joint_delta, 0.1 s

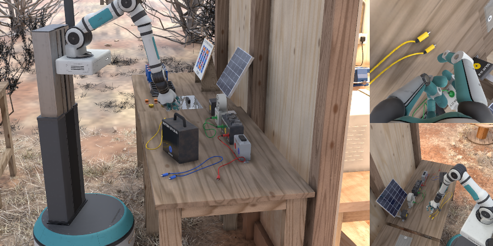R joints 5 52 113 80 25 -90, 553 63 71, 20 40 -90, 96 9 25, 46, tips 0 32 91, 33 -11 147, 20 28 146, -16 22 108, 18 6 106. Torso joints 872. Base. Camera 1047 -2422 897, -16 93 -33, 99 17 -1

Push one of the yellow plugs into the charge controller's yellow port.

R524545434362602562498t500496510i500500500m500500500r500500500l505502485 B500500500
